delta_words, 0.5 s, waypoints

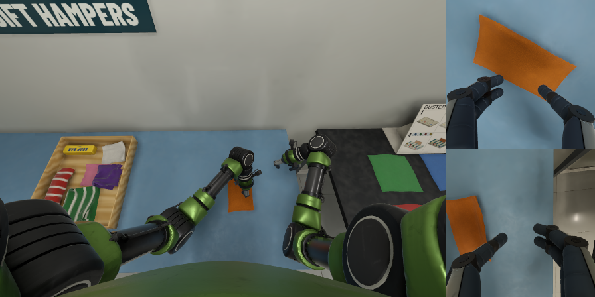R 293 816 364, 0 100 9, 100 0 0, 41, tips 0 -30 146, 12 29 147, -12 29 147. L 83 875 294, -6 99 14, 36 15 -92, 55, tips 0 37 146, 12 -35 147, -12 -35 147. Base. Head 0 60. Camera 984, 0 87 49, 100 0 0

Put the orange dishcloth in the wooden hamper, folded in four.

R right 0 open 1t500501500i500500500m500500500 L right 6 down 70 away 27 tipnear 5 cw 20 tipright 1 open 1t500500500i500500500m500500500 B500500500 E500500
